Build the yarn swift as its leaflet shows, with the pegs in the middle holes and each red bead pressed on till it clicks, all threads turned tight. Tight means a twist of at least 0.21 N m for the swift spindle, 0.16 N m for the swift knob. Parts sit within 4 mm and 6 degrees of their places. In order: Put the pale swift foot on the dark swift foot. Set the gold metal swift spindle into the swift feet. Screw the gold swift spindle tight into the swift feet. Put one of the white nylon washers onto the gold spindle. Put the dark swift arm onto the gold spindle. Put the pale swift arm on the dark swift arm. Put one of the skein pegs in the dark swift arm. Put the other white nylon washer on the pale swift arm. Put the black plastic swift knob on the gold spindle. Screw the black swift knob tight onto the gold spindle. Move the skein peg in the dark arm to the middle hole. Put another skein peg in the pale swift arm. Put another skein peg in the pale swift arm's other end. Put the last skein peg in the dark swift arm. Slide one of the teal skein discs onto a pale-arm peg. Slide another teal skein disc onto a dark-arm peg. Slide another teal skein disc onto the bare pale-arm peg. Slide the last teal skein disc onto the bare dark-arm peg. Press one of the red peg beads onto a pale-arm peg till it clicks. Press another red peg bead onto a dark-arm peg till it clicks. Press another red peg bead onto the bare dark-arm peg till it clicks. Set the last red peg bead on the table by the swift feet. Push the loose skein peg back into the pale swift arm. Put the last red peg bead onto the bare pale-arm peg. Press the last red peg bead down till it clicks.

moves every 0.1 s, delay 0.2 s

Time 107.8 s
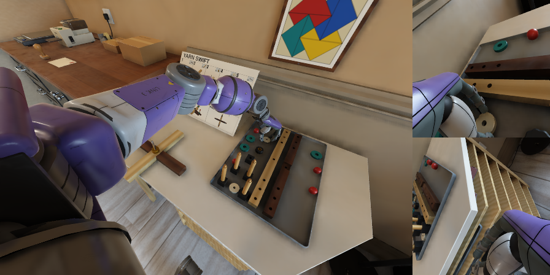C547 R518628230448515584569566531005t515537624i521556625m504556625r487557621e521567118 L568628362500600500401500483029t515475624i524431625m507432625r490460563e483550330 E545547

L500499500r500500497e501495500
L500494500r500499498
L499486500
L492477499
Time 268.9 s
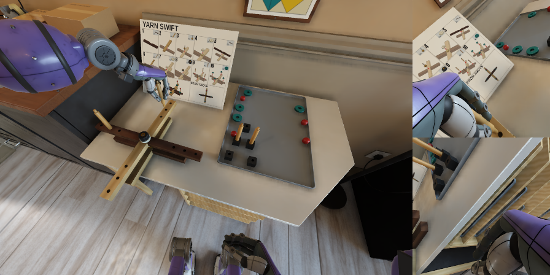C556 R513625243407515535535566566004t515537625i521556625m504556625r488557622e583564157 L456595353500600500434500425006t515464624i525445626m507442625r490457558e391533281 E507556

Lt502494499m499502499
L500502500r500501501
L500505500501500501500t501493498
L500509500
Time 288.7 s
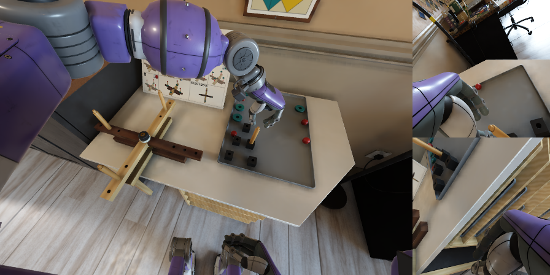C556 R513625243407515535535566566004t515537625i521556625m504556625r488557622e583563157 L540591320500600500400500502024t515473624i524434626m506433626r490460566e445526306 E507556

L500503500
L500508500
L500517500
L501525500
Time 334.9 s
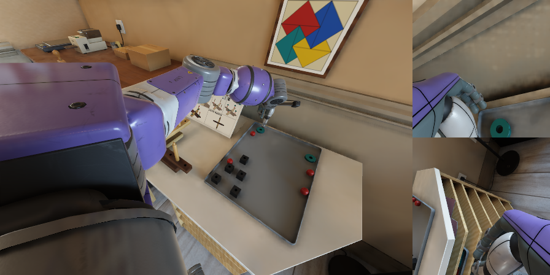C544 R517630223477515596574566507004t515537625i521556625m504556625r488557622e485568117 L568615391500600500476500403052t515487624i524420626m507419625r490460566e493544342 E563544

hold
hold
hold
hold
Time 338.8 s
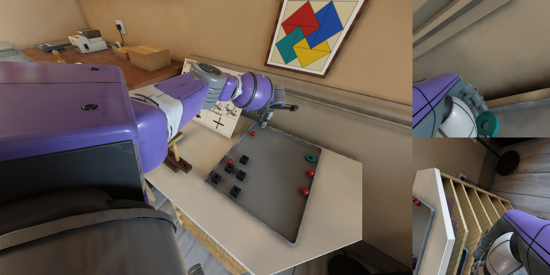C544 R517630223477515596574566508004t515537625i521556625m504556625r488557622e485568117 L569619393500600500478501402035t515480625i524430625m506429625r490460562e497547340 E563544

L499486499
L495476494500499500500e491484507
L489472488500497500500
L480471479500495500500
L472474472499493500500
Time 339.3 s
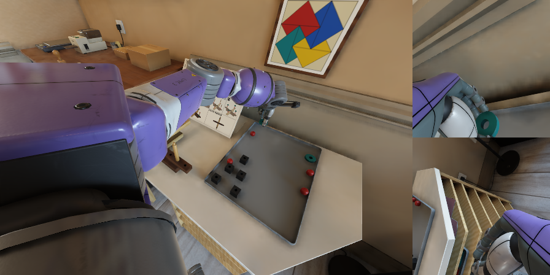C544 R517630223477515596574566508004t515537625i521556625m504556625r488557622e485568117 L568613391500600501478501402035t516479624i524429626m506429625r490459561e494544341 E563544

L466478468499491501500
L463481467499490501500
L461482468499490501500e466490503
L458482470499489501500t499496500
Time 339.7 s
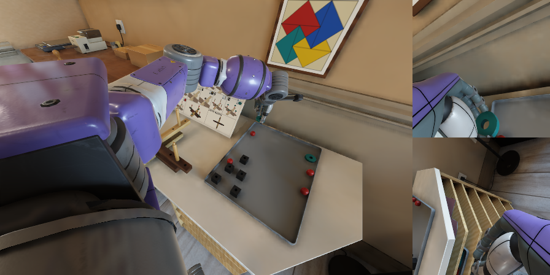C544 R517630223477515596574566508004t515537625i521556625m504556625r488557622e485568117 L558602381501600501487501401035t516479624i524429626m506429625r490459561e481537345 E563544

L456483473499489501500
L454484477499489501500
L452484482499488500500
L451485485499487500500
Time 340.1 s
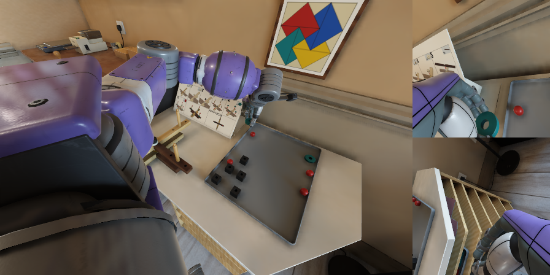C544 R517631223477515596574566508004t515537625i521556625m504556625r488557622e486569117 L541596369501600501502501400035t515479625i524430626m506429625r490459561e466536346 E563544

L448486490499487501500
L448486496499487501500
L448487502500487501500
L447488507500487501500e458505484
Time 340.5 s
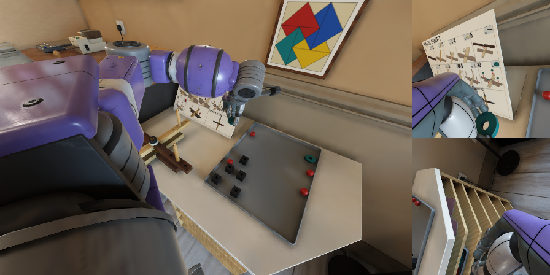C544 R517631223477515596574566508004t515537625i521556625m504556625r488557622e486569117 L521589362501600500520500402035t514479625i524430626m506429625r490459561e450535343 E563544

L447489512499488501500e459508481
Re498500500 L449490516499488501500e463509480
L451490521500488501500
L453491525500489500500
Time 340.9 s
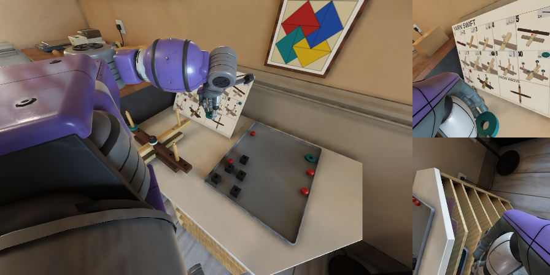C544 R517630223477515596574566508004t515537625i521556625m504556625r488557622e485568117 L499583365501600500536500407035t514479625i524430626m506429625r490459561e433535337 E563544

L453493528500489500500
L455493530500490500500
L461495529500491501500t502496499e487505488
L468498525500493501500
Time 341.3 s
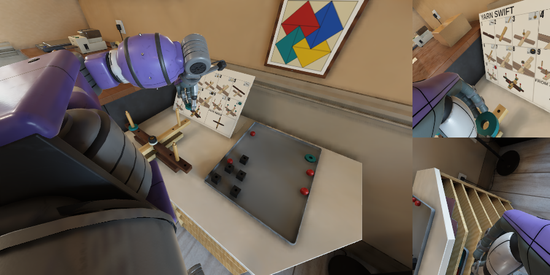C544 R517630223477515596574566508004t515537625i521556625m504556625r488557622e485568117 L480580374501600500551499414035t514479625i524430626m506429625r490459561e421538329 E563544

L480502517501495500500
L489504510
L495503504
L498501502
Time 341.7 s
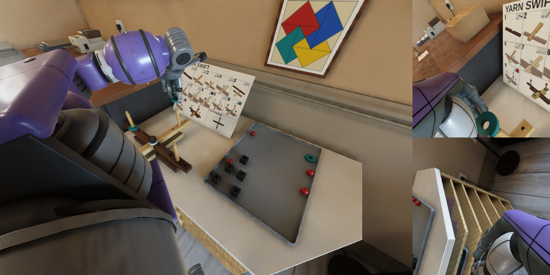C544 R517630223477515596574566508004t515537625i521556625m504556625r488557622e485568117 L466579385501600500560499420035t516479624i524430626m506429625r490459561e416540325 E563544

hold
hold
hold
L500500500500499500500
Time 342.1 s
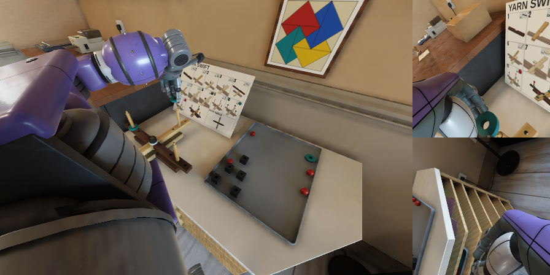C544 R517630223477515596574566508004t515537625i521556625m504556625r488557622e485568117 L465580386501600500560500420035t516479624i524430626m506429625r490459561e416540325 E563544

L500501500t499496500
L500504500
L500508499501500500500
L500515499501500499500
L500521499
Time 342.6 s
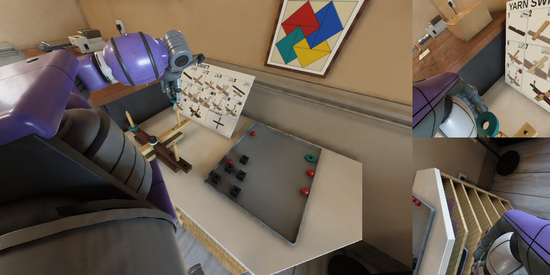C544 R517630223477515596574566508004t515537625i521556625m504556625r488557622e485568117 L465581386501600500561500421035t514479625i524430626m506429625r490459561e416539325 E563544

L500521500
L500518500
L500513500
L500510500
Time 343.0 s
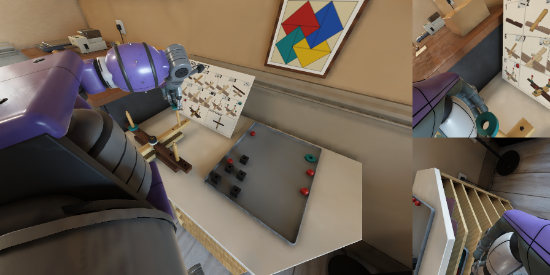C544 R517630223477515596574566508004t515537625i521556625m504556625r488557622e485568117 L465589385502600501561500421035t514479625i524430626m506429625r490459561e416539324 E563544

L500507500t502496499
L500505500
hold
hold
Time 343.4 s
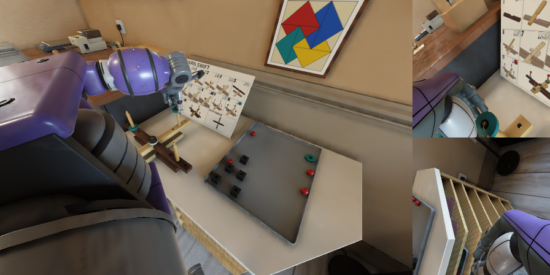C544 R517630223477515596574566508004t515537625i521556625m504556625r488557622e485568117 L465592385502600501561500421035t515479624i524430626m506429625r490459561e416539324 E563544

hold
L500505500
L500512500e500504499
L500520500
L500526500
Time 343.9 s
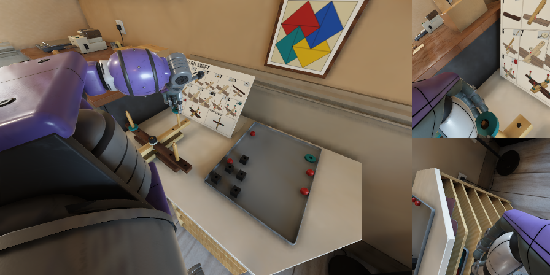C544 R517630223477515596574566508004t515537625i521556625m504556625r488557622e485568117 L465593385502600501561500421035t515479624i524430626m506429625r490459561e416539324 E563544

L500530500
L500529500
L500526500
L500520500t500496500
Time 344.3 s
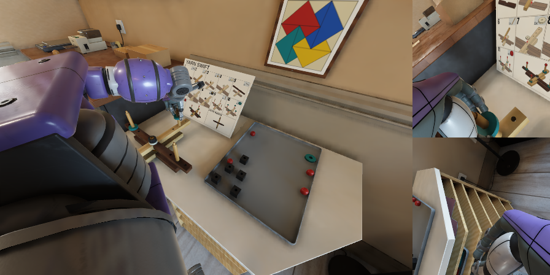C544 R517630223477515596574566508004t515537625i521556625m504556625r488557622e485568117 L465603386502600501561500421035t515479624i524430626m506429625r490459561e417540325 E563544

L499513500
L500507500
hold
hold
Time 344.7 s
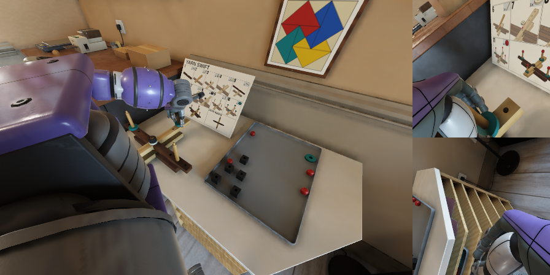C544 R517630223477515596574566508004t515537625i521556625m504556625r488557622e485568117 L465612386502600501561500421035t515480625i524430626m506429625r490459561e419539327 E563544

L500500500
hold
Lt500497500i500502500
Lt500499500i500501500
Lt500501500i500499500m500499500
Lt500501500i500499500m500498500
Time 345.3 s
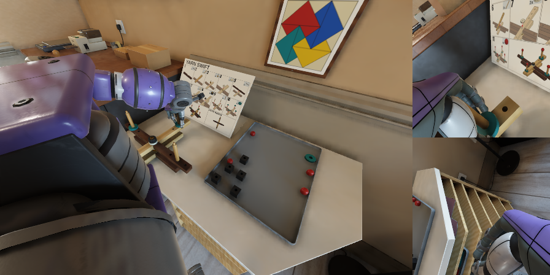C544 R517630223477515596574566508004t515537625i521556625m504556625r488557622e485568117 L465613386502600501561500421035t515480625i524429626m506429625r490459561e419539327 E563544

Lt500502500i500498500m500497500
Lt500503500i500497500m500497500
Lt500502500m500499500
Lt500500499i500497499m500499500r500501502
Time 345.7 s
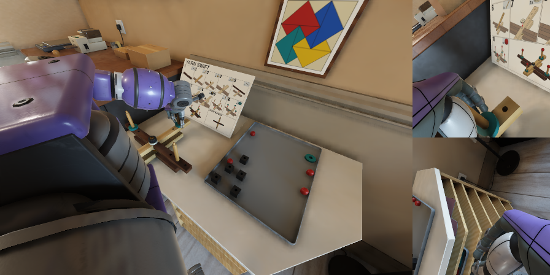C544 R517630223477515596574566508004t515537625i521556625m504556625r488557622e485568117 L465613386502600501561500421039t515481625i524428626m507427625r490459561e419539327 E563544

Lt500500499m500499500r500501504
L500498500t500502500i500496500m500496500
L500494500r500500503
L500485500e496503496
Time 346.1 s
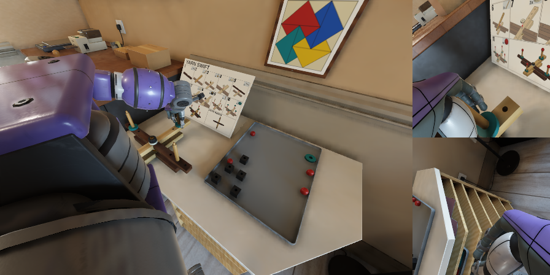C544 R517630223477515596574566508004t515537625i521556625m504556625r488557622e485568117 L465613386502600501561500421043t515482624i524425625m507425625r490460564e419539327 E563544

L500476500e494502495
L500466500e493501494
L500459500500500501500e495499496
L500455500499500501500e498501498
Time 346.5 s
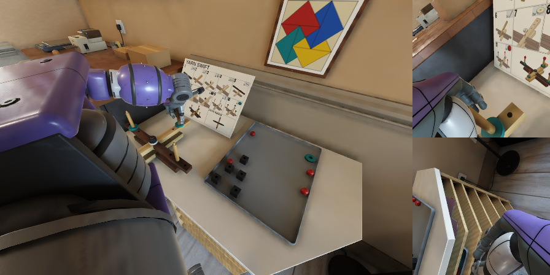C544 R517630223477515596574566508004t515537625i521556625m504556625r488557622e485568117 L465605386502600501561500421048t515485625i524422626m507422625r490460566e417540326 E563544

L500458500
L500468500499500501500
L500479500
L501489500
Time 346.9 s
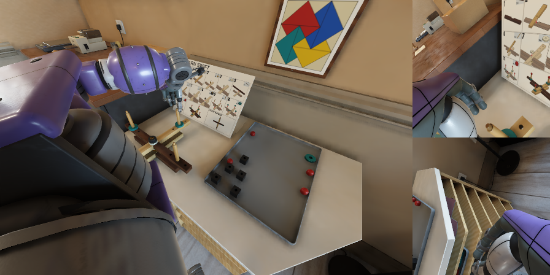C544 R517630223477515596574566508004t515537625i521556625m504556625r488557622e485568117 L465588385501600501561500421048t515485625i524422626m507422625r490460566e416540324 E563544

hold
hold
hold
L507500498500502500500t500502500i500498500m500498500
L516500496500504500500
